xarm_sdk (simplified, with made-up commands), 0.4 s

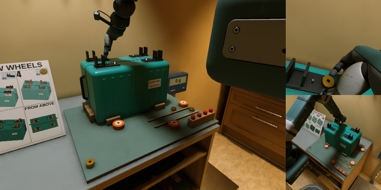R 736 -20 266, 15 29 -95, 89 -46 0, 20, tips 15 22 125, 15 71 125, 6 43 74. Base. Camera 57 334 399, 69 -60 -41, -65 -76 1
arm.set_servo_cartesian([736.4, -20.4, 265.7, 179.8, -19.1, 62.5])
arm.set_gripper_position(176)
arm.move_thumb(15.1, 22.4, 124.6)
arm.move_index(15.1, 71.2, 125.5)
arm.move_middle(6.2, 43.3, 73.8)
base.move(0.0, 0.0, 0.0)

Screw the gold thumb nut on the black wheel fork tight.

arm.set_servo_cartesian([737.4, -19.2, 265.5, 180.2, -8.1, 76.1])
arm.set_gripper_position(173)
arm.move_thumb(15.0, 22.7, 124.6)
arm.move_index(15.7, 70.9, 125.4)
arm.move_middle(6.1, 43.5, 74.1)
